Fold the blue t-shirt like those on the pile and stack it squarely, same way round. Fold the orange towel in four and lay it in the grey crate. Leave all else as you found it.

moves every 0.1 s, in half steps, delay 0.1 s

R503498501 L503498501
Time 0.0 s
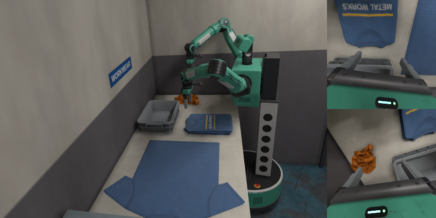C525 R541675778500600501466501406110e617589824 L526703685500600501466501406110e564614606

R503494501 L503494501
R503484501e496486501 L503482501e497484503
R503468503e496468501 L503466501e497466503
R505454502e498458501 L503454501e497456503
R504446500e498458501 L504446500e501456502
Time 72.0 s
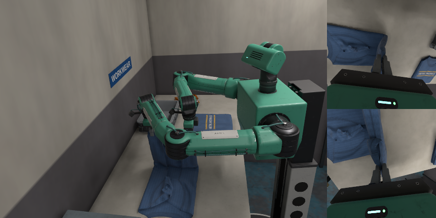C525 R518690550504599516519484597006e514637635 L468688561503599516520484597005e502644467

R496514467503500501500 L497514465
R495516465503500501500 L494516464502500499500
R494518464504500500500 L494518464504500499500
R495520465 L496520463504500499500e503512464
R495524465504500499500 L497524465504500500500
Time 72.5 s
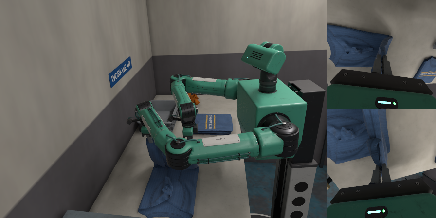C525 R517695541504598519519481596006e509639624 L466693552504598519519481596005e502648456

R496526467504500499500 L495526465504500500500
R496528467504500500500 L496530467504500499500
R496530467504500500500 L495530465504500499500
R496532467504500500500 L495532465504500500500
R496532467504500500500 L496534467504500500500
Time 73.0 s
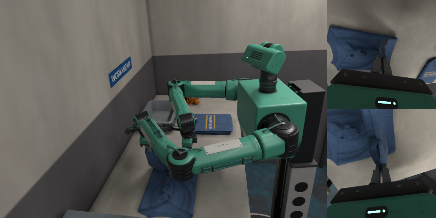C525 R515703532504597523519477595006e506643613 L464702543504597523519477595005e504654447

R497534469504500499500 L496536467504500499500
R497536469504500499500 L496536467504500499500
R494536468 L496536467504500500500
R496534467504500500500 L496536467504500500500
R496534467504500500500 L495536465504500499500
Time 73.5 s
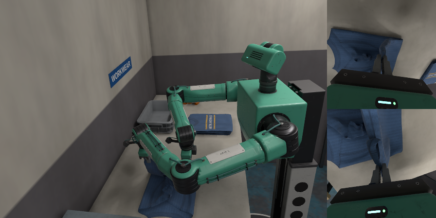C525 R513713523506596527519473594006e504649601 L462712534505596527519473594005e507661438

R496534467504500500500 L495536465506500498500
R496534467504500499500 L496534467506500500500e511518474
R496532467504500499500 L495532465504500500500
R495532470504500500500 L496532467506500500500
R495530470506500500500 L496532467506500500500
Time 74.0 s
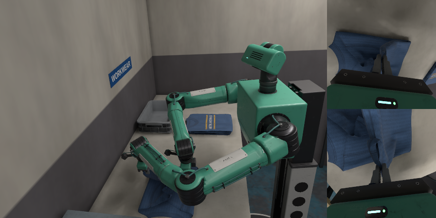C525 R511723514506595531519468593006e504654589 L460722524506595532519468593005e511667430

R497530469506500500500 L494532468506500500500
R497532469504500500500 L494532468504500499500
R495532470504500500490 L497532469504500499500
R495530472504500499500 L495530470506500500500
R495528472504500499500 L495528472506500500500
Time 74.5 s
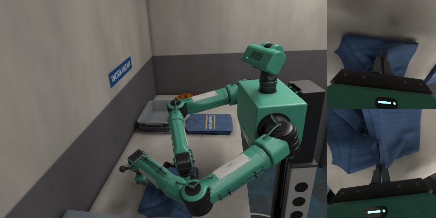C525 R509732505508593536518463591004e505660577 L458731515507593537518463591005e515672424

R496528474504500500500 L497528471504500500500
R496528474504500500500 L495528472504500499500
R496526474504500500500 L496528474504500499500
R497526475504498500500 L497526475504500500500
R498526477504498500500 L499526475504500500500e508510493
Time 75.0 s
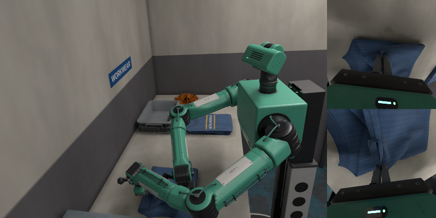C525 R508740497508591541518459589004e508664565 L456740507508591541518458589005e519677420

R496524478504500500500 L497524475504500499500
R496522478504500499500 L498524477504500499500
R498524479504500499500 L498524479504500500500
R497520482504500500500 L497520482504498500500
R500510489 L498510490
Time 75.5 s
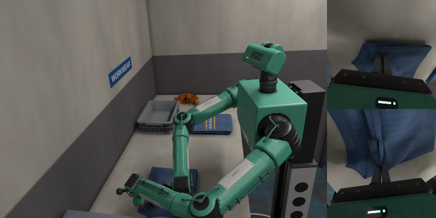C525 R506747491509589545518455587004e513669555 L455747501509589545517454587005e521680418

L501502497500500500500
hold
hold
hold
hold
R503498501500500500510 L503498501500500500509
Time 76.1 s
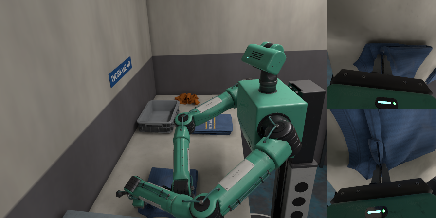C525 R506747491509589545517455587004e513669555 L454747500509589545517454587005e522680418

L503496501
R501496502
R501496502500500500497
hold
hold
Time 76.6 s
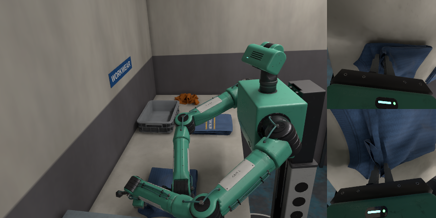C525 R506747490509589545517455587011e513669555 L455747500509589545517454587014e522680418

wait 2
R503496501500500500516 L503496501500500500514
R503492501 L502490499
R502486499 L501484497
R501476497 L501476497
R501468497498500501500 L502470499496500501500
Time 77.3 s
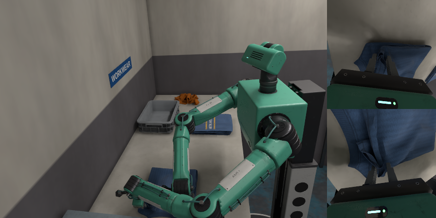C525 R506745490509589545517454587027e513667554 L454745499509589545517454587028e522679417

R500464500492500501500 L503464501492500501500
R502460506490500502503 L502458506490500502500
R504456511488500503500 L503456512490500502503
R505454519488500503504 L506454521488500503500e481468512
R507456529490500502500 L509456529488500503500
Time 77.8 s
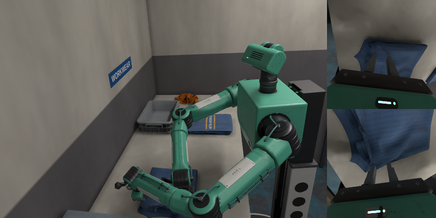C525 R506735491507592537518462591031e509661563 L455735500508592538518461590031e519672417

R510458537490500502500 L511456539488500503500
R510464543490500502500 L511462545490500502500
R511466549488500503503 L511466551490500502503
R513472555490502502500 L514472557488500503500
R514474559489500500500 L515476561488500503500
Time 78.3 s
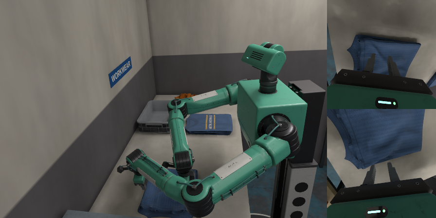C525 R508725502505596528519472594034e504656582 L457725512505596528518471594034e513666425

R514478559489500500500 L513478561490500502500e474480553
R513482561490500502500 L513480561490500502503
R513486561490500502500 L513484561488500503500
R515486561490500502504 L515488561488500503500
R514488559490500502500 L515488561490500502500
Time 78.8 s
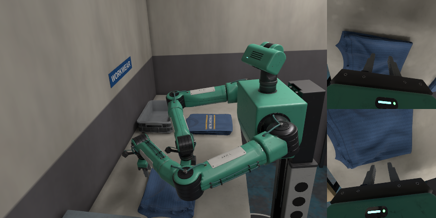C525 R512720519503598518519482596034e505653604 L461720528503598518519482597037e507662440

R514490557488500503500 L512490558490500502500
R513492555488500503500 L513492555488500503500
R513494551490500502500 L512492553488500503504
R512496547490500502500 L513492549488500503500e491486564
R510496543490500502504 L510494543490500502500e493484559
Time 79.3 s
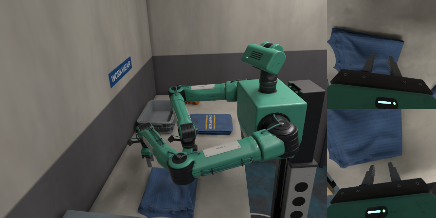C525 R515718533501600507519493598038e510653624 L464718544502600507519493598041e503658457

R509496539490500502500 L511496539490500502500
R506496528492500501500 L509496529493500503500
R505498513
L502498499498500501500
hold
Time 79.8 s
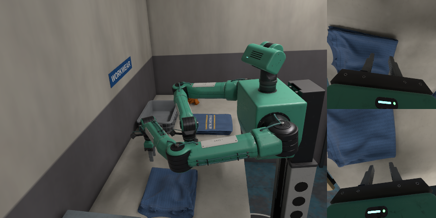C525 R516718541500600500519500598042e514654634 L466718551500600500519500598041e503656465

hold
hold
hold
hold
hold
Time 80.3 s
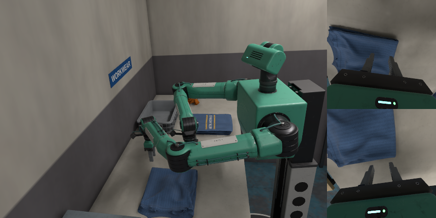C525 R516718541500600500519500598042e514654634 L465718551500600500519500598041e502656465

hold
hold
R501498497 L502500495
R500498496
L501498497
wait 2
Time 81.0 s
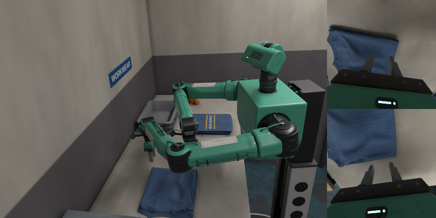C525 R516718541500600500519500598042e514654633 L465718551500600500519500598041e503656465

R503508507496500501500 L505508507498500501500
R504518516493500503497 L507518517494500500500
R504526522492500501500 L507524523492500501500
R504530522492502501500 L508526525493500503500
R504534522493500503500 L507532523493500503500
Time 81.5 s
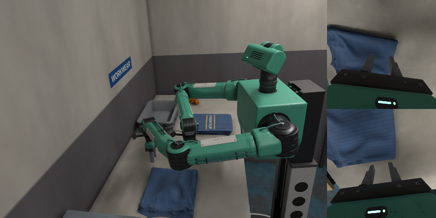C525 R516723545499600494520506598039e518658641 L466723555499600495519506598041e503658472

R504536520493500503500e523516532 L508534525492500501497
R504538520492500501500 L509538524492500501500
R504540520494500500500 L509540522493500503500
R505542519496500501500 L506542521
R504544516 L505544519
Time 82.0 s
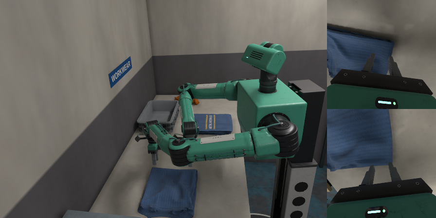C525 R517734551498599488519512597039e525663649 L468734563498599488519512597038e505664484

R504544511 L506544515
R503542512 L505542513e511520528
R502540510 L506540509e508518527
R503538507 L505538507
R503534503 L503536503
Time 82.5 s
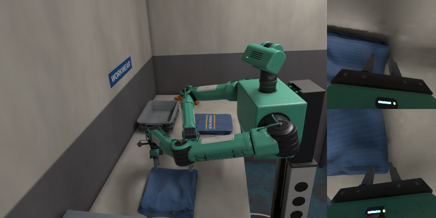C525 R517747554498599488519512597039e528669651 L469746566498599488519512597038e508670490

R502528499 L503528501
R504516499 L503514501
L502504499
hold
hold
hold
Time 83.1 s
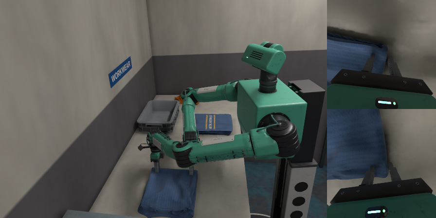C525 R517751555497599488519512597039e528672651 L469751567498599488519512597038e509672491

R501500497 L503500497
R501504497 L503502497
R501504497 L503504497
R501504497 L501504497
R501504497 L501506497
R502506499 L501506497
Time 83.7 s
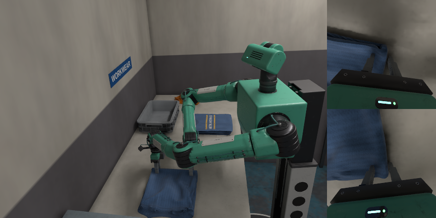C525 R517752554497599488519512597039e528673650 L469752567498599488519512597038e510673491

R504506499 L501504497
R503504497 L503504497
R501504497
R501504497 L501502497
L501502497
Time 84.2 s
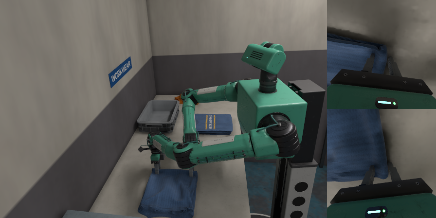C525 R517753554497599488519512597039e529673650 L469753566498599488519512597038e510674491

R501502497
L501502497
R502504499 L501504497
hold
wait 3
R501502497502500499495 L503502497500500500496
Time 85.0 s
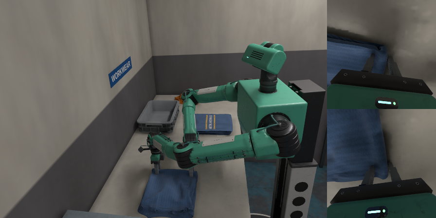C525 R517754554497599487519513597039e529674650 L469754566498599488519512597038e510674492

L502502495
R500504496502500499491 L502504493500500500494
R500504496
R500504496500500500493 L500504496502500499493
R500504496 L502504493
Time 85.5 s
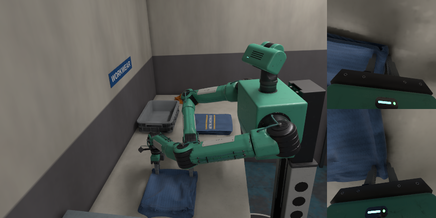C525 R517753553497599487519513597023e528674649 L469754566497599488519513597023e510674491

R500504496502500499495 L502504493502500499495
R500504494 L500504494
R500506494502500499493 L500506494500502500493
R502504493 L501504491
R502504495500500500495 L501506491500500500494
